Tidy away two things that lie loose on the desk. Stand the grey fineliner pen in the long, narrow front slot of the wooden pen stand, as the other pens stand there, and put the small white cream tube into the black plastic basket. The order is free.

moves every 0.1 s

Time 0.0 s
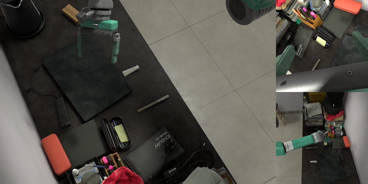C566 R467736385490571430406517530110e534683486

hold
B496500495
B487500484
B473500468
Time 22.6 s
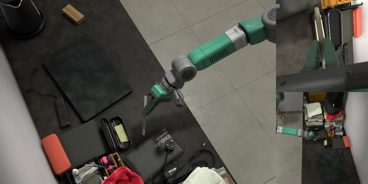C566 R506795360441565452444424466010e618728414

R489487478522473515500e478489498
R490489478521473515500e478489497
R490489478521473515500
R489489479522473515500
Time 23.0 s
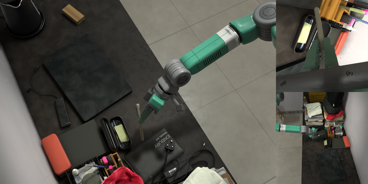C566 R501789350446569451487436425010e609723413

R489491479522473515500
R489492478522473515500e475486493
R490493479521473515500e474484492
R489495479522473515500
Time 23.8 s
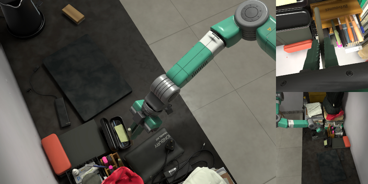C566 R494785334451575456559491420010e590713407

R496498493507491505500
R499500497504495503500
hold
R500500500500500500500
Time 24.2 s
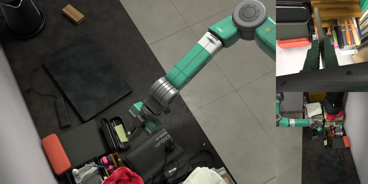C566 R493785332451576457566501425010e587711405

hold
hold
R498500498
R495499495
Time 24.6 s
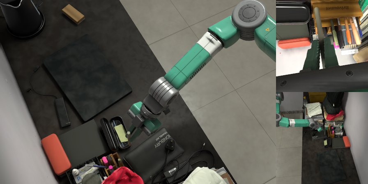C566 R492785332451576457566500425010e587711405

R489497490
R484497486
R480496483
R478496481e478499483
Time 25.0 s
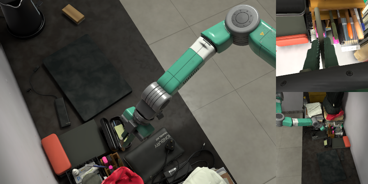C566 R485783326451576457566500425010e581712401

R480499483e481501484
R483502486e486503487
R490508492e490506490
R494512495e495507494
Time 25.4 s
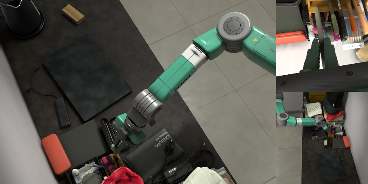C566 R479785321451576457566500425010e575713395

R498515498e496509495
R500517500e499510497
R500519500e501511498
R500519500e500512497
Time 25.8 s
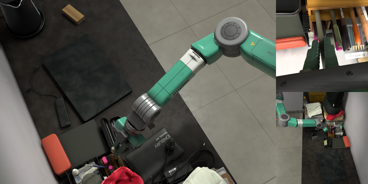C566 R479791321451576457566500425010e574717393

R500520500e499513496
R500521500e499512496
R500520500e499511496
R500517500e500509497
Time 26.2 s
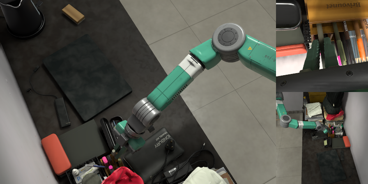C566 R479801321451576457566500425010e573722392

R500512501e501507498
R500507501e501504499
R500503500e500502499
R500501500
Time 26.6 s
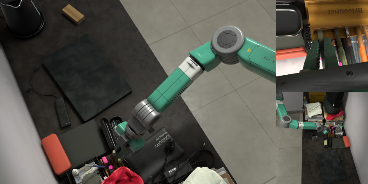C566 R479803321451576457566500425010e573724391

hold
hold
R500500500500500500509
hold
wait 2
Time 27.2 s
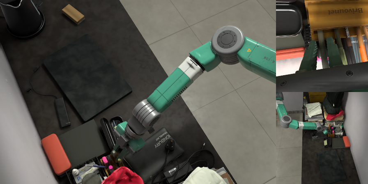C566 R479803321451576457566500425019e573724391

R501499501
R504498503
R509495508
R514491513500500500503
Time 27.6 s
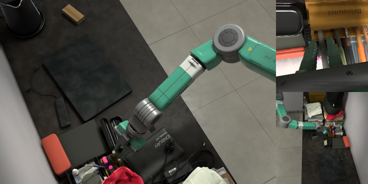C566 R481802322451576457566500425019e575724393

R520484518500500500510e517486520
R525478522e524481525
R527474525499500500508e529479527
R526474523e527479523
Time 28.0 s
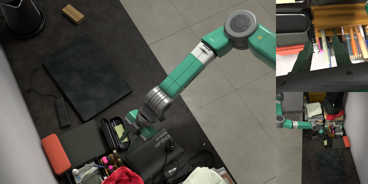C566 R489795329451576457566500425037e584717402

R521478518500499500503e523482518
R515484512
R509491507
hold
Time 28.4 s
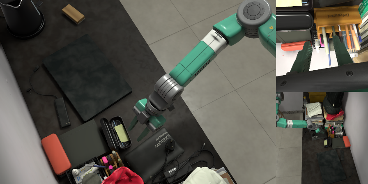C566 R497787337451576457566500425040e592711408

hold
hold
hold
hold
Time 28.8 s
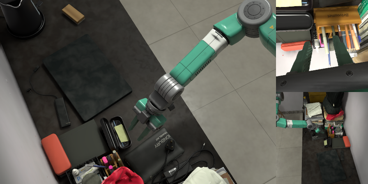C566 R497787337451576457566500425040e592711408

hold
hold
hold
hold
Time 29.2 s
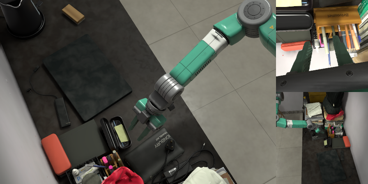C566 R497787337451576457566500425040e592711408

hold
hold
hold
hold
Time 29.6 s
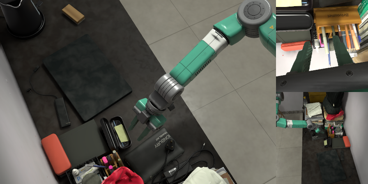C566 R497787337451576457566500425040e592711408

done
